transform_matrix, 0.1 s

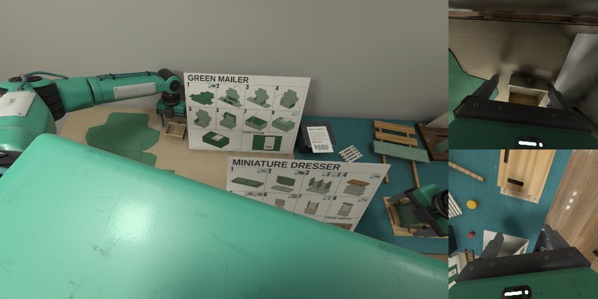R 382 -440 140, 1 0 -100, -77 -64 -1, 90. L 520 376 20, -27 -3 -96, 13 -99 0, 104. Base. Camera 115 20 752, 44 15 -88, 32 -95 0
right matrix: 0.641 -0.768 0.010 0.382 -0.768 -0.641 0.000 -0.440 0.006 -0.008 -1.000 0.140; gripper: 0.090
left matrix: 0.953 0.131 -0.274 0.520 0.127 -0.991 -0.034 0.376 -0.276 -0.003 -0.961 0.020; gripper: 0.104
base: 0.000 0.000 0.000

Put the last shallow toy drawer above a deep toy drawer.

left matrix: 0.953 0.131 -0.273 0.520 0.127 -0.991 -0.034 0.376 -0.275 -0.003 -0.961 0.020; gripper: 0.064
